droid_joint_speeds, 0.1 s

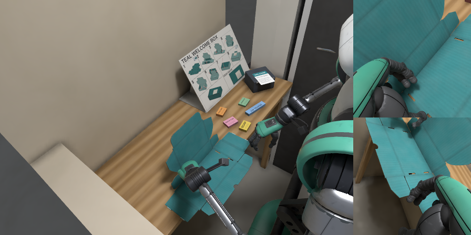R joints -5 59 -44 139 13 -50 33, 263 -95 48, 1 6 -100, 80 60 4, 46, tips 15 16 124, 24 75 125, 7 79 125, -10 40 66, -22 39 60. L joints 1 37 -13 114 48 -64 -6, 417 176 59, -7 -13 -99, -85 52 -1, 50, tips 15 -14 124, 24 -79 126, 6 -80 126, -10 -40 66, -21 -39 60. Torso joints 331. Base. Camera 108 590 910, 47 -54 -70, -82 -55 -13

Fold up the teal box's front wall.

[-0.16, -0.41, -0.10, -0.04, -0.69, -0.07, 0.14, 0.56, 0.000, 0.000, 0.000, 0.000, 0.000, 0.000, 0.000, 0.025, -0.001, -0.010, 0.000, 0.007, 0.000, 0.000, 0.000, 0.19, 0.05, -0.28, -0.05, 0.14, 0.03, -0.58, 0.47, 0.000, 0.000, 0.000, 0.000, 0.000, 0.000, 0.000, 0.000, 0.000, 0.000, 0.000, 0.000, 0.000, 0.000, 0.000, 0.000, 0.000, 0.000, 0.00]
